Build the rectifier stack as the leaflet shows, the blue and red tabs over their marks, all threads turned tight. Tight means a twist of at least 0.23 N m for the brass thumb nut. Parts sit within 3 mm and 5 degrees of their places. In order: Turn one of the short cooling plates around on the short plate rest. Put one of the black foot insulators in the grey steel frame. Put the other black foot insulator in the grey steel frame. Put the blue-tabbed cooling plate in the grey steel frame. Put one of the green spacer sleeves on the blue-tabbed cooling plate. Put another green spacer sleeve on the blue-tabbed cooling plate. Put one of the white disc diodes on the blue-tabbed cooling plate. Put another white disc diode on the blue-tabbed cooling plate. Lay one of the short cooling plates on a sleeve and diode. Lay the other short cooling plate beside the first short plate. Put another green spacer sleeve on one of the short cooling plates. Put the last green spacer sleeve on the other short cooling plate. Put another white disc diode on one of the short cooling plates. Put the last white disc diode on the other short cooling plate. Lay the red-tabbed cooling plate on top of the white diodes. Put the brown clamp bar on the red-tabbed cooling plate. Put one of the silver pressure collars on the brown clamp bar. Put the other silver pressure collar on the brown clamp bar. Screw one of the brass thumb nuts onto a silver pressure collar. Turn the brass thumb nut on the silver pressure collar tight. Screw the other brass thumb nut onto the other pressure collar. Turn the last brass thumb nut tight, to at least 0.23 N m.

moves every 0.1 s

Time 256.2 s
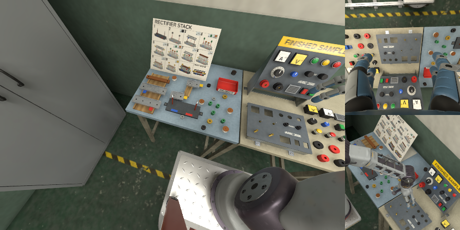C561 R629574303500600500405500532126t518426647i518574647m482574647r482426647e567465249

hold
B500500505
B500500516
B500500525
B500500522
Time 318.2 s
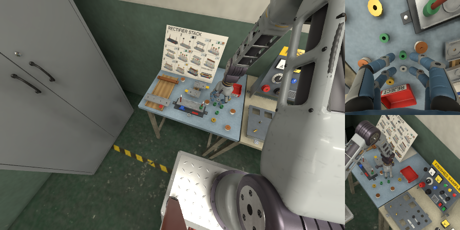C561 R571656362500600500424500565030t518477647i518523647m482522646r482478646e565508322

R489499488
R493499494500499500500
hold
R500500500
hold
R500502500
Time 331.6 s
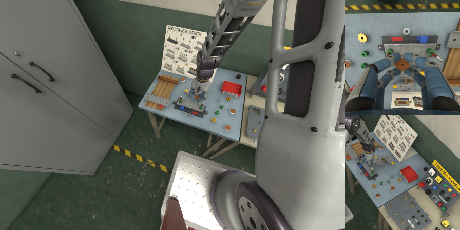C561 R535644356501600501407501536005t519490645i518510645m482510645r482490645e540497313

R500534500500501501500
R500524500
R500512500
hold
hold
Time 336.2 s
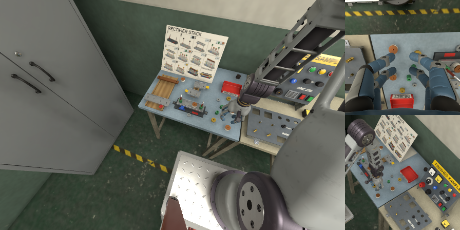C561 R578645323499600500407499537030t519477647i518523647m482522646r482477647e571490303

R523529482
R513529490
R505524496
R501513499
hold
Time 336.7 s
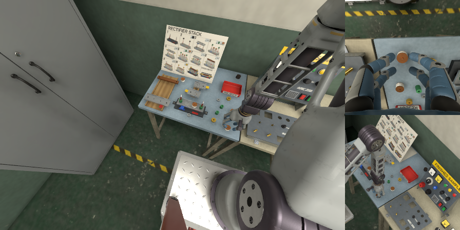C561 R583657319500600500407500537030t519477647i518523647m482522646r482477647e580500311

R500500500
hold
R500503500
R500512500
R501521501
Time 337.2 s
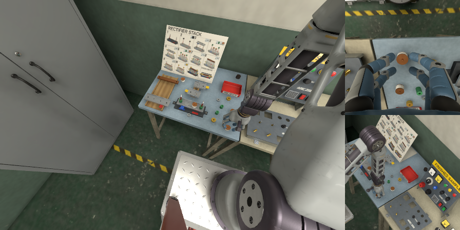C561 R583660319500600500407500537030t519477647i518523647m482522646r482477647e580502312

R501522501
R500516500
hold
R500502500
R500500500
hold
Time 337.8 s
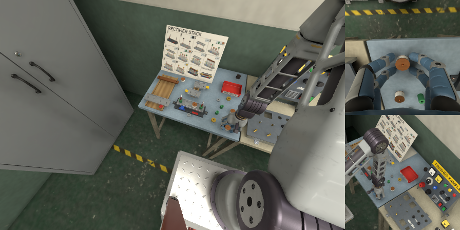C561 R583666319500600500407500537030t519477647i518523647m482522646r482477647e582508317

Rt500502500i500498500m500499500r500502500
Rt500505500i500494500m500495500r500506500
Rt500509500i500491500m500492500r500509500
Rm500492500
Rt500504499i500494498m500494498r500506498
Rt500501500i500499500m500499500r500501500
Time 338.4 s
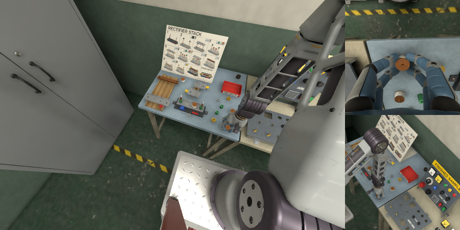C561 R583666319500600500407500537013t519486646i518514646m482515646r482486646e582508317

Rt500503500i500497500m500498500r500503500
Rt500502500i500498500m500498500r500502500
Rt500507497i500490496m500490496r500510496
Rt500510495i500484493m500485493r500515493
R500497500m500486494
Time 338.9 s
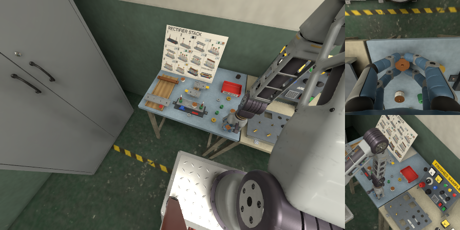C561 R583666319500600500407500537006t519489645i518511645m482510644r482490645e582508317

R500486500t500506498i500490496m500492497r500510496
R499472501m500494498r500508497
R494459504t499506497i500489495r500509496
R488453508t499508496i500487494m500492496r500511495
R478454515t499509495i500485493m500489495r500513494
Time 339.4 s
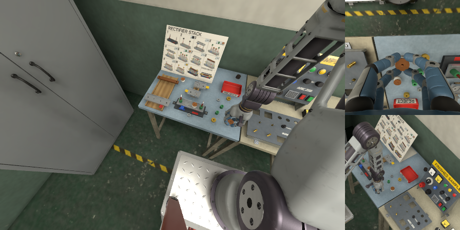C561 R579647322500600500407500537005t519489645i518511645m482509644r482490645e576494306

R469461522t499510496m500488495r500514494
R461472527m500489495
R457483530t499509496i500484493
R453490532
R453493533
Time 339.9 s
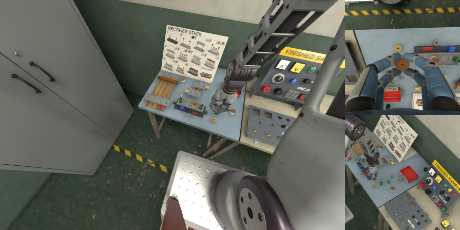C561 R557636337500600500407500537005t519490645i518511645m482509644r482490645e557485301

R453494533
R453495533
R453497533
R454502532
R458515529
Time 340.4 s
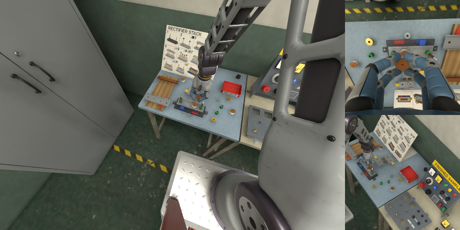C561 R533636354500600500407501537005t519490645i518510645m482509644r482490645e541490306

R463527525
R475537518
R486538510
R494532505
R498522501
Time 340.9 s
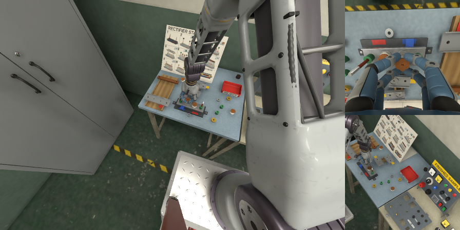C561 R523653360500600500407500537005t519490645i518510645m482509644r482490645e533505318

R500511500
hold
R500500500
hold
R500501500
R500502500
R500504500
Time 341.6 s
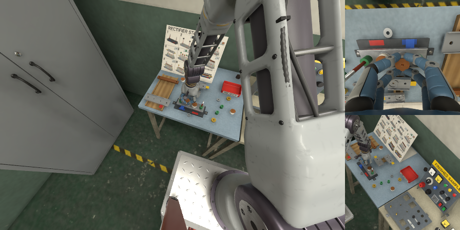C561 R523655360500600500407500537005t519490645i518510645m482509644r482490645e532507320

R500506500
R500506500i501484492m501490496r501514494
R500505500
R500504500
R500504500
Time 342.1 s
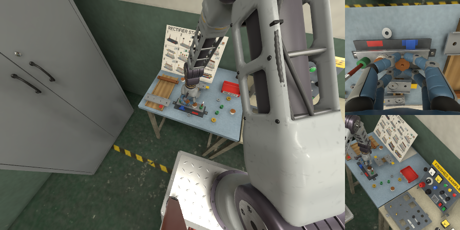C561 R523658360500600500407500537005t519490645i518510645m482509644r482491645e532509322

R500504500
R500505500
hold
R500500500
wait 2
Ri501484493m501489496r501513494
Ri501484493m501489496r501513494
Ri501484493m501489496r501513494
Rt499507497i501487494m501492497r501511495
Rt500503499i500495498m500497499r500504498
Rt500499500i500501500m500501500r500499500
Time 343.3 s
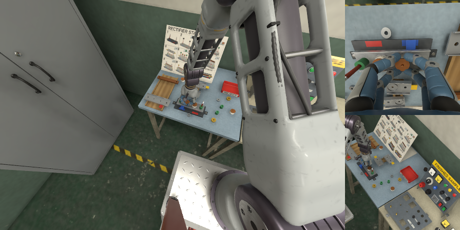C561 R523659360500600500407500537005t519490645i518511645m482510645r482490645e532510322

hold
R500500500500499500500t500499500m500501500
Rt500499500i500501500m500501500r500499500
Rt500497500i500502500m500503500r500498500
Rt499492500i500507500m500508500r500492500
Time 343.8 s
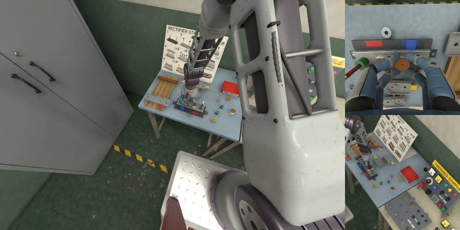C561 R523659360500600500407500536010t520487645i518513646m482512645r482488645e532510322

R500498500500499500500t499486501i500513501m500514501r500486501
R501487501500492500500t499485501i500517500m500516501r500482501
R502473503500483500500t499487501i500514501m500514501r500485501
R505462509500472500500t500489500i500512500m500512500r500488500
R509460517500463500500t500490500i500510500m500512500r500490500
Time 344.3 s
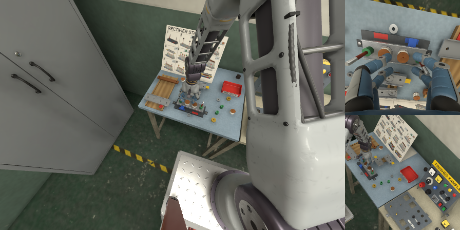C561 R524649362500600500401500513047t518468646i518531646m482530646r482469646e534504318

R515467527500457499500t500492500i500509500m500510500r500491500
R520478535500454499500
R522494539500453500500
R521509538500454500500t500499500
R516524529500459499500
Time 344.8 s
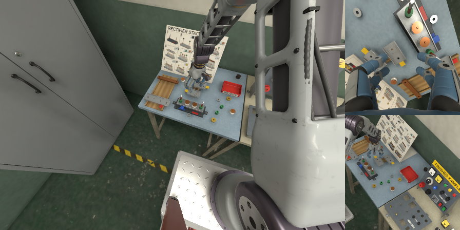C561 R534641380499600500423500437064t518460646i518540646m482540646r482460646e541505320

R510532519500465499500
R505531509500474500500
R502526504501483500500
R501515501501491500500
hold
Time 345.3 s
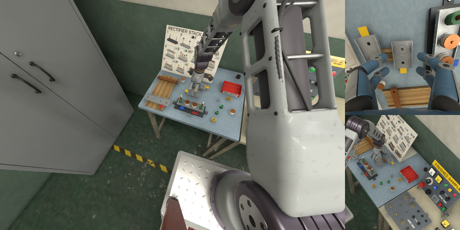C561 R537655385500600500456500410064t518460646i518540646m482540646r482460646e542517328

hold
hold
R500512500
R500522499500499500500
R500524499
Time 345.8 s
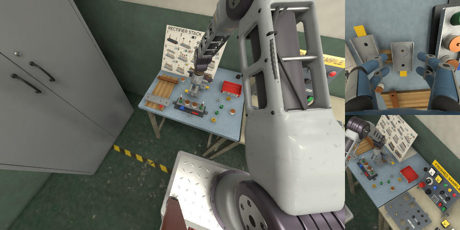C561 R537660385500600500456500410064t518460646i518540646m482540646r482460646e542520330

R499516499
R499509500
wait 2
Rt500502500i500498500m500498500r500502500
Rt500505500i500495500m500495500r500505500
Rt500509500i500491500m500491500r500509500
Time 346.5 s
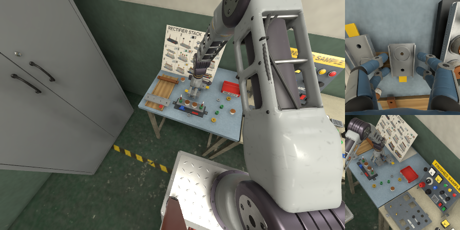C561 R537664385500600500457500410061t518462646i518539646m482538646r482461646e542524331

Rt500505500i500495500m500495500r500505500
Rt500499500i500495500m500495500r500505500
Rt500504499i500494499m500495499r500505499
Rt500512498i500484497m500484497r500516497
Rt500520495i500475493m500475494r500526493
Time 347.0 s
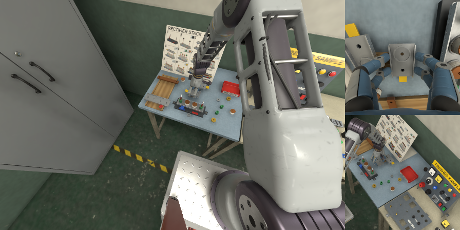C561 R537664385500600500457500410052t518466646i518534646m482534646r482466646e542523331

R500498500t500520495i500473492m500473493r500528492
R498488499i500473492
R495476496500499500500
R487465491500497500500
R480459487500496500500
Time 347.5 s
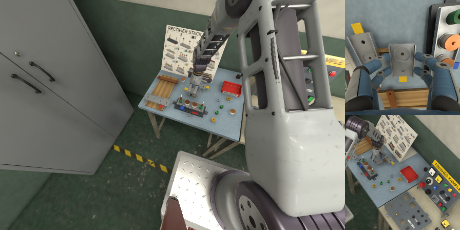C561 R534655383500600500458500409050t518467646i518533646m482533646r482467646e540516327

R477458484500497500500
R478463483500497500500
R481473486
R486483490499498500500
R493492495
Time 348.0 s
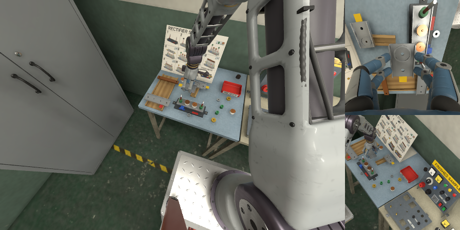C561 R524639376500600501463501407050t518467646i518533646m482533646r482467646e535502317

hold
hold
hold
R496500490
R492500480
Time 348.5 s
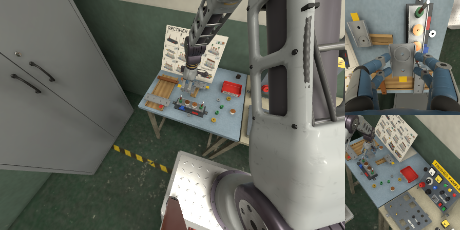C561 R522638372500600500463500407050t518467646i518533646m482533646r482467646e534501316

R490499476
R491500478
R492500481
R495500486
R498500492
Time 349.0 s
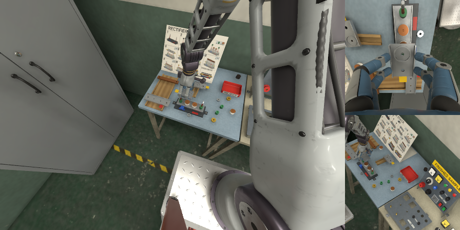C561 R518638362500600500463500407050t518467646i518533646m482533646r482467646e532497311

hold
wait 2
R500501500
R499503500
R499505500
R500506500
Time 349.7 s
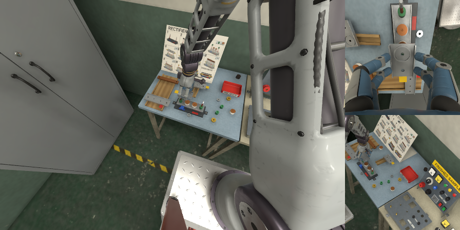C561 R518639362500600500463500407050t518467646i518533646m482533646r482467646e531497312

R500506500
R500505500
R500505500
R500505500
R500505500
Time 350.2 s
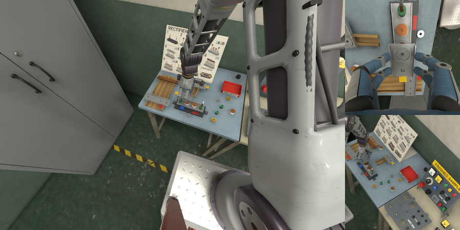C561 R518642362500600500463500407050t518467646i518533646m482533646r482467646e531499314

R500505500
R500506500
R500506500
R500505501
R500505500
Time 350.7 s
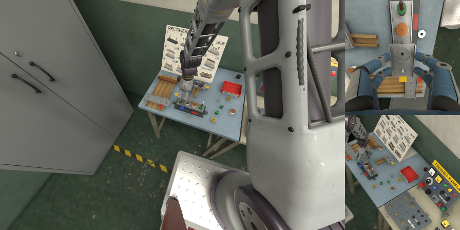C561 R518645362500600500463500407050t518467646i518533646m482533646r482467646e530501315

R500505500
R500505500
R500505500
R500506500
R500506500
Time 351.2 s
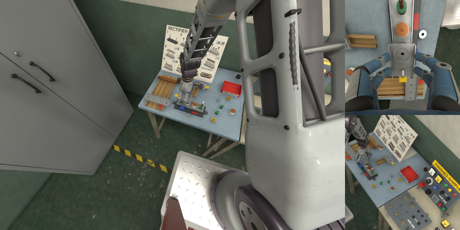C561 R518648362500600500463500407050t518467646i518533646m482533646r482467646e530503317

R500505500
R500505500
R500505500
R500505500
R500505500
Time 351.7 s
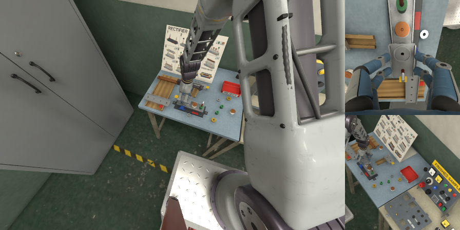C561 R518651362500600500463500407050t518467646i518533646m482533646r482467646e530505318

R500506500
R500506500
R500505500
R500505500
R500505500
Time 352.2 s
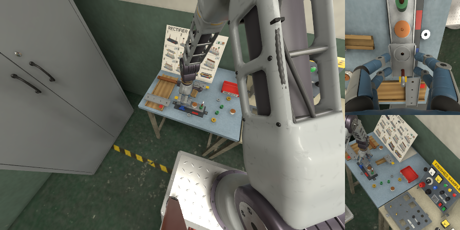C561 R518654362500600500463500407050t518467646i518533646m482533646r482467646e529507320

R500506500
R500504500
hold
R500500500
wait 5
R500500499500499500500t500509498i500486497m500486497r500514497
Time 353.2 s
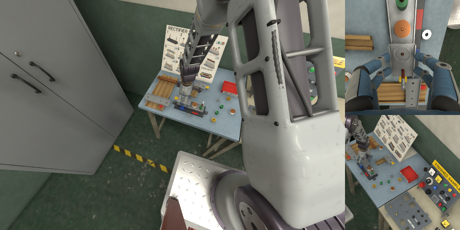C561 R518655362500600500463500407050t518467646i518533646m482533646r482467646e529508320

Rt500501500i500499500m500499500r500501500
R500500500t500499500i500501500m500501500r500499500
hold
Rt500499500i500501500m500501500r500499500
R500500500
Rt500495500i500504500m500504500r500495500
R500497500t500495500i500505500m500506500
R500483500i500504500m500504500
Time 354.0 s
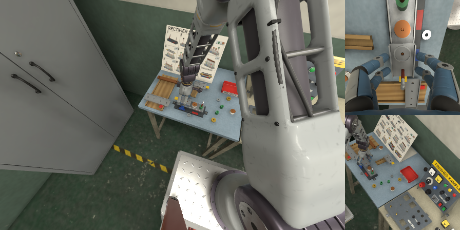C561 R518655362500600500464500407061t518462646i518538646m482538646r482462646e529508320

R501467501
R506458508
R513461516500499500500
R522480528
R529502536500499500500
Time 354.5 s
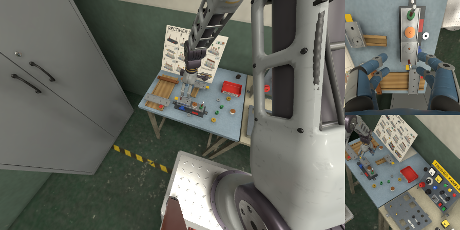C561 R523638369500600500465500406064t518460646i518540646m482540646r482460646e535499314

R532516541500499500500
R532518540500498500500
R532520540
R531520540500499499500
R529520538501499499500
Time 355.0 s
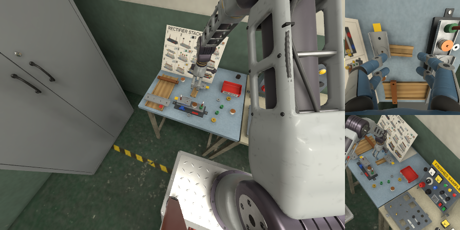C561 R540647390500600499467499406064t518460646i518540646m482540646r482460646e544515327

R527518534501499500500
R522516527501499500500
R516514520
R508508511
hold
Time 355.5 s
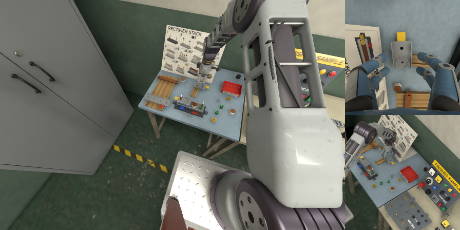C561 R550655403500600500469500405064t518460646i518540646m482540646r482460646e550528333

hold
hold
R499512500500499500500
R499523500
R500525500500499500500
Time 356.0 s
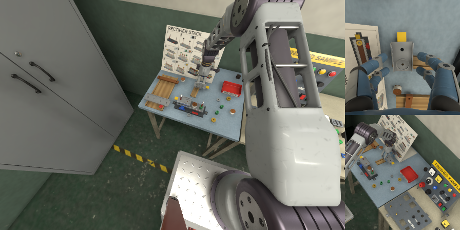C561 R550660403500600500469500405064t518460646i518540646m482540646r482460646e550531335

R500516499
R500508500
hold
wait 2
Rt500503500i500496500m500496500r500503500
Rt500507500i500493500m500493500r500507500
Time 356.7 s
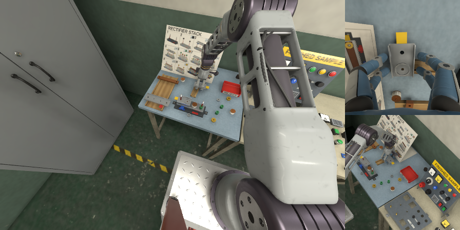C561 R550664403500600500470500405064t518460646i518540646m482540646r482460646e550534336

Rt500510500i500490500m500490500r500510500
Rt500503500i500495500m500495500r500505500
Rt500508498i500487498m500487498r500513498
Rt500515496i500477494m500477494r500522494
Rt500519495i500473492m500473492r500527492
hold
R500494499
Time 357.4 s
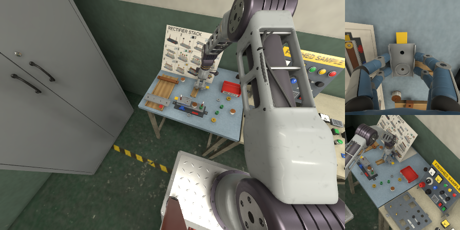C561 R550664403500600500470500405050t518467646i518533646m482533646r482467646e550534336

R500483498m500475493
R498471492500501500500
R496462483
R494460473499502500500
R493465463
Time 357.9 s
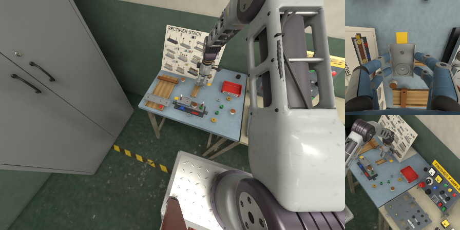C561 R548649396500600500468500405050t518467646i518533646m482533646r482467646e549519329

R491473456500502500500
R489479451500502500500
R489484449499502500500
R489486449499502500500
R490488451499502500500
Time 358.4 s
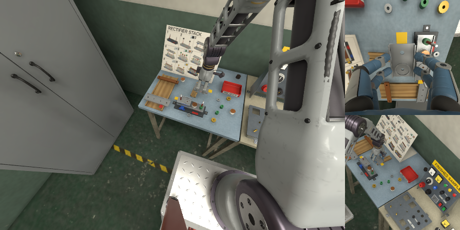C561 R543638371500600501465501406050t518467646i518533646m482533646r482467646e546499315

R491492456
R492499465499501500500
R495505475
R497506486
R499504494
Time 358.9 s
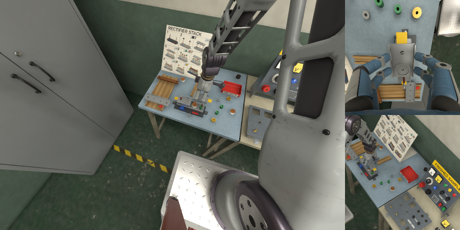C561 R540638354500600500463500407050t518467646i518533646m482533646r482467646e544492309

hold
hold
hold
R500501501
R499503500
R499505500
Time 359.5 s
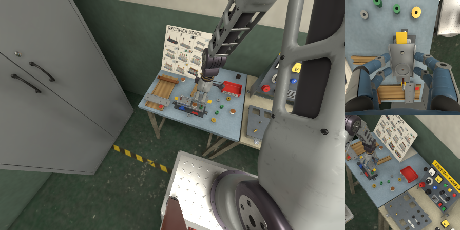C561 R539639354500600500463500407050t518467646i518533646m482533646r482467646e544493309

R500505500
R500505501
R500505500
R500506500
R500506500
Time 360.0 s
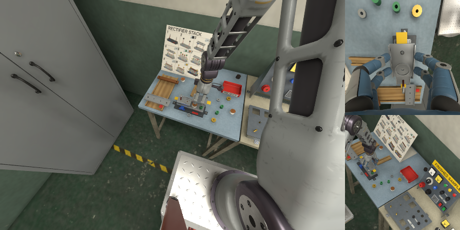C561 R539642354500600500463500407050t518467646i518533646m482533646r482467646e543495311

R500505500
R500505500
R500505500
R500505500
R500505500
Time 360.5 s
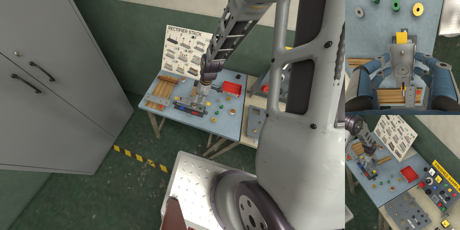C561 R539645354500600500463500407050t518467646i518533646m482533646r482467646e543497313

R500506500
R500506500
R500505500
R500505500
R500505500
